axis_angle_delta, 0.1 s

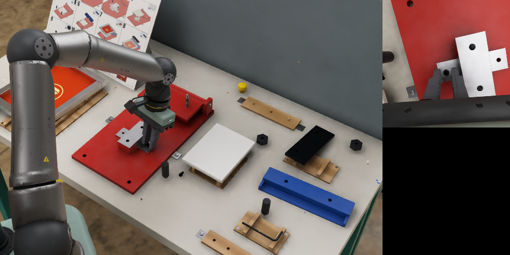R 372 322 34, -23 -10 -97, -40 91 1, 17. Base. Camera 77 -659 1121, 28 65 -71, 92 -39 0

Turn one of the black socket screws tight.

position: -0.3 -0.1 0.1; rotation: 0.28 -0.39 0.88 20.7
base: 0.0 0.0 0.0
